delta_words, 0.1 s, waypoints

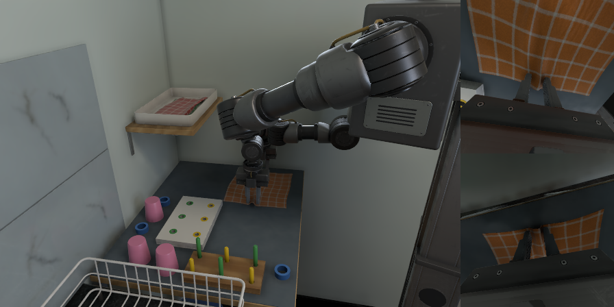R 113 677 1215, 1 100 4, 97 0 -23, 24. L 59 677 1004, 0 100 0, 97 0 -23, 25. Base. Camera 1531, -1 44 90, 100 3 0

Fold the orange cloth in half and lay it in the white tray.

R right 1 down 4 tipaway 0 close 1 L right 1 down 3 tipaway 0 close 1 B500500500
